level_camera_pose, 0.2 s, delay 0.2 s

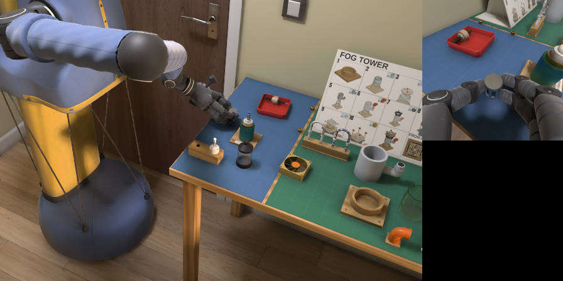R 112 1023 1349, 81 59 5, 6 1 -100, 23, tips 0 -23 176, 15 23 178, -15 22 178. Base. Camera 1059, 3 65 76, 100 -4 0
R528756587581559505506501400023t500500500i500500500m500500500 B500500500

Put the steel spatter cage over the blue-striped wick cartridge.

R529736586579561502502501400008t500510497i500493498m500493498
